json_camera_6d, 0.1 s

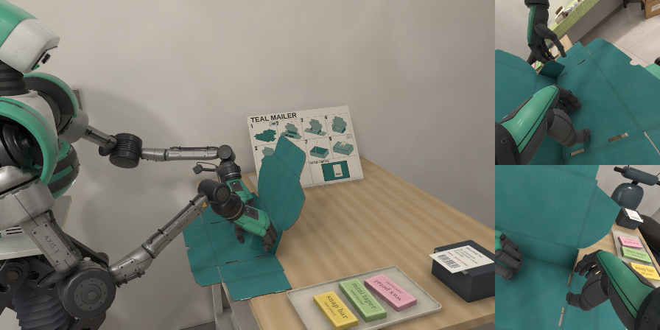R 15 197 1074, -6 76 65, 100 0 9, 44, tips 15 17 124, 21 76 125, 4 76 125, -13 77 122, -28 79 109. L -37 184 1262, 4 94 34, -34 -30 89, 46, tips 17 -14 124, 21 -75 125, 4 -75 125, -13 -77 122, -27 -79 109. Base. Camera 624, -5 -94 -35
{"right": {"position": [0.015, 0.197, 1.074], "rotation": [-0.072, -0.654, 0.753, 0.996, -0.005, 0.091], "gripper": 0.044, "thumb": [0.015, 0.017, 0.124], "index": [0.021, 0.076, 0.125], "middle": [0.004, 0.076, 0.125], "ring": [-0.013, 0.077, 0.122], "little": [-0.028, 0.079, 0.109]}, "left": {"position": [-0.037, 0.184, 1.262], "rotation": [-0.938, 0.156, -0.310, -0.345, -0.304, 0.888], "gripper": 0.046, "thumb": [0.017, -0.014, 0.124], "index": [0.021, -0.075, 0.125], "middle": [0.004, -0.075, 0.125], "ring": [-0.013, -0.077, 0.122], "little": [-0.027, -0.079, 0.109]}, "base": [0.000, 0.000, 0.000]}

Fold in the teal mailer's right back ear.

{"right": {"position": [0.012, 0.195, 1.115], "rotation": [0.026, -0.589, 0.808, 0.996, -0.050, -0.068], "gripper": 0.043, "thumb": [0.015, 0.018, 0.124], "index": [0.021, 0.075, 0.125], "middle": [0.004, 0.076, 0.125], "ring": [-0.013, 0.076, 0.122], "little": [-0.028, 0.079, 0.109]}, "left": {"position": [-0.037, 0.197, 1.268], "rotation": [-0.939, 0.150, -0.310, -0.342, -0.298, 0.891], "gripper": 0.031, "thumb": [0.016, -0.026, 0.123], "index": [0.021, -0.071, 0.125], "middle": [0.004, -0.075, 0.125], "ring": [-0.013, -0.077, 0.121], "little": [-0.027, -0.079, 0.109]}, "base": [0.000, 0.000, 0.000]}
